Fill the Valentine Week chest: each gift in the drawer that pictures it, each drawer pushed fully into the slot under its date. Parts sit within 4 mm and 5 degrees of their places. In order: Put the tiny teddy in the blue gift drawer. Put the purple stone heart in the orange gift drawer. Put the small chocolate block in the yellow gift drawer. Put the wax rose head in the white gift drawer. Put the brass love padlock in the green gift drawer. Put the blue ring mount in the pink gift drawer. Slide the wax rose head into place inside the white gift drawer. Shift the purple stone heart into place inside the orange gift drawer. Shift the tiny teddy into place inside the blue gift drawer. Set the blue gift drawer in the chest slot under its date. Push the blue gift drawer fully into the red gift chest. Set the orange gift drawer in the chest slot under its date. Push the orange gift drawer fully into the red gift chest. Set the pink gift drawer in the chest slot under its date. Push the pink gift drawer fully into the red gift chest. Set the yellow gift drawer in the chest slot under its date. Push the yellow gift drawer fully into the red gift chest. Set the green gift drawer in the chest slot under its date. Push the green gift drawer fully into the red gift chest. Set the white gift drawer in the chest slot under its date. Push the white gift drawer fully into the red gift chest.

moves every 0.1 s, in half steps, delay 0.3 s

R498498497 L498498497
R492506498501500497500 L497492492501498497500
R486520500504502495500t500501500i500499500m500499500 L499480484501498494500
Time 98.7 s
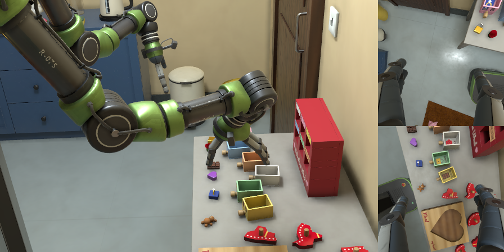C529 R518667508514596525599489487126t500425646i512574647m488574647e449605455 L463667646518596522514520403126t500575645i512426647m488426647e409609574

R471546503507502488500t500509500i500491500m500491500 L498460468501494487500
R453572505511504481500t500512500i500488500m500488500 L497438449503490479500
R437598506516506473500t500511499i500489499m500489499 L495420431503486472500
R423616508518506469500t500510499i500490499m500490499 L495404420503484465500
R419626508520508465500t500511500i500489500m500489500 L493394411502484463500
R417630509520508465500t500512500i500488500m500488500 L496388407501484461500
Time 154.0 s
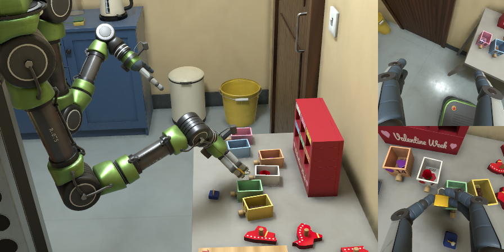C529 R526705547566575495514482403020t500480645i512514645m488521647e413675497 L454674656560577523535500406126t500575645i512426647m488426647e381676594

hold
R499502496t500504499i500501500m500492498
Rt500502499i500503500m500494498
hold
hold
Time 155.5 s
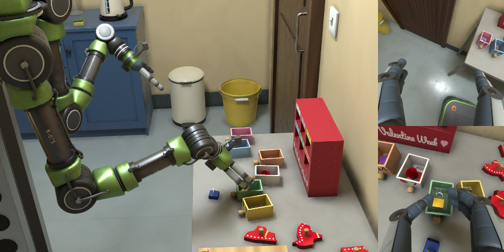C529 R527708541566575497517481403028t500476645i512520645m488523647e413675496 L454674656560577523535500406126t500575645i512426647m488426647e381676594

Rt500498500
Rt500498500
Rt500498501
Rt500498501
hold
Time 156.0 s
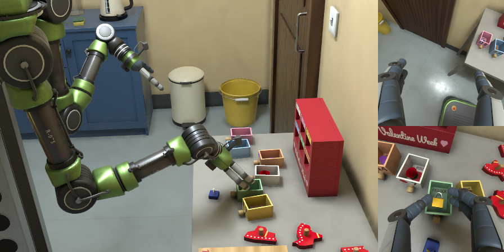C529 R527708541566575497517481403030t500475645i512521646m488524647e413675496 L454674656560577523535500406126t500575645i512426647m488426647e381676594

hold
R496490493t500498500 L504502485501498502500
R491478482500502500500 L511508469502496503500t500496500i500504500m500504500
R476466456502504499500t500499500i500501500 L525514440502494506500t500488500i500512500m500512500
R460458428504506499500t500501500i500502500m500501499 L535520415503492508500t500488500i500512500m500512500
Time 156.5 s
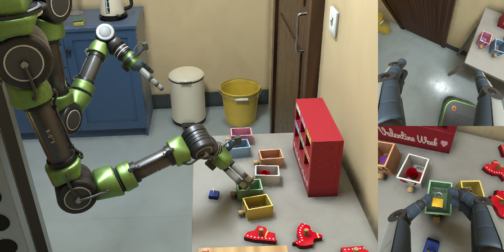C529 R527708541566575497517481403031t500474645i512521646m488524647e413675496 L454674656560577523535500406126t500575645i512426647m488426647e381676594

R447452403507508500500t500502500i500502501 L545526391503490512500t500489500i500511500m500511500
R436450386507508500500i500502501 L551530375504488514500t500489500i500511500m500511500
R434448378507510500500 L556534367504486514500t500489500i500511500m500511500
R430448376508510502500 L556534364504486514500t500489500i500511500m500511500
R430448376508512502500m500499500 L558534363503486512500t500489500i500511500m500511500
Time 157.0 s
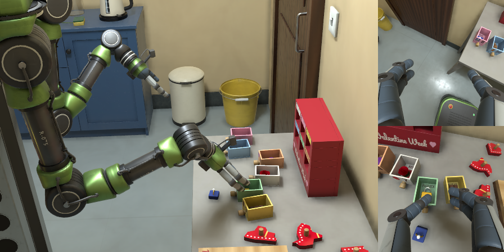C529 R522702530566575497514484402032t500474645i512523646m488525647e407676494 L460678643554580527540504408103t500561646i512441647m488441647e374675588

R430450376508512502500 L560534362503486512500t500489500i500511500m500511500
R430450376507512500500 L560536362503486512500t500489500i500511500m500511500
R431450375507510500500 L561534361504486514500t500489500i500512500m500512500
R430448373507510500500 L560536359504486514500t500488500i500512500m500512500
R430448373508510502500 L560534359502486513500t500488500i500512500m500512500
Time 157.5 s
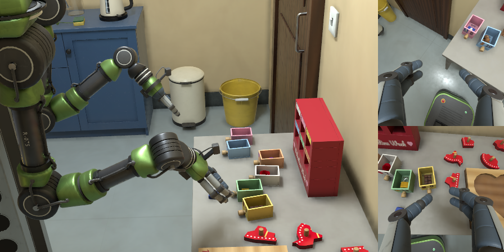C529 R507691504566575497507490401032t500475645i512524646m488524646e390675493 L472685615541584535549512414065t500542646i512459647m488459647e363674598

R430448373507512503500 L558534360502486513500t500487500i500513500m500513500
R431448375507512503500 L558534360500486514500t500488500i500512500m500512500
R434450378506512501500 L560534362500486514500t500491497i500507498m500507498
R436454386506510501500 L560534362500486514500t500496499i500503499m500503499
R447462406506508501500 L560534362500486514500t500492497i500506498m500506498
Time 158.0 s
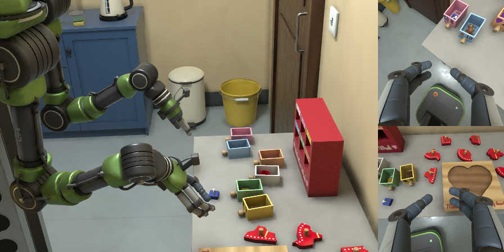C529 R494681480565576497500496400032t500475645i512524646m488524646e388675499 L483693589529586541555520419028t500523646i512478647m488478647e382676602

R460472428 L558534363501486516500t500484494i500513496m500513496
R475482454503504501500 L558534363501486516500t500499500i500501500m500501500
L557534366500486514500t500494499i500505499m500505499
L552534376500488514500t500510504i500494503m500494503
L546532392501490512500
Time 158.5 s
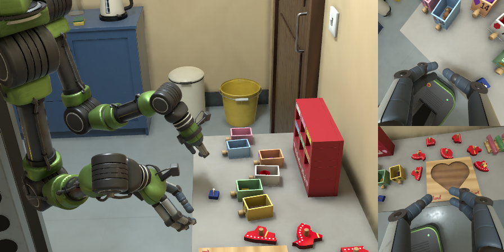C529 R484674463565576497495499400032t500475645i512524646m488524646e395676499 L495700562516588544561527425004t500509641i512488644m488488644e404674591

L532530421498492508500
L519526453t500503501
L507518478498498501500
hold
L499504498
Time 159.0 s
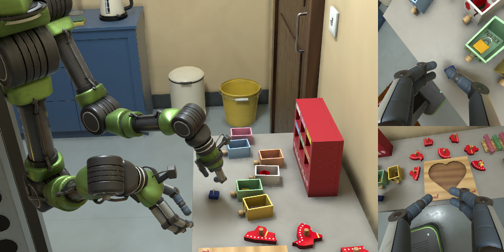C529 R484674461564576496495500400032t500475645i512524646m488524646e395676499 L503706543505589546563532430018t500518645i512483647m488483647e419667578

hold
hold
hold
hold
hold
R497498502 L498498504
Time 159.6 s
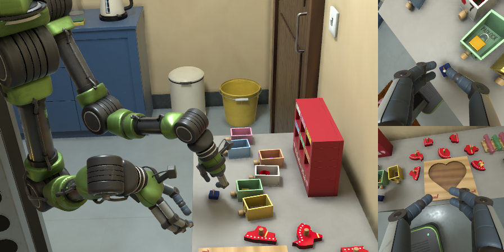C529 R484674461565576496495500400032t500475645i512524646m488524646e395676499 L503708541505589545564532430019t500519645i512483647m488483647e419666577

R498496504 L499498506
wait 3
L498498501
hold
hold
L498510501
L498522501
L498534501
L498540501
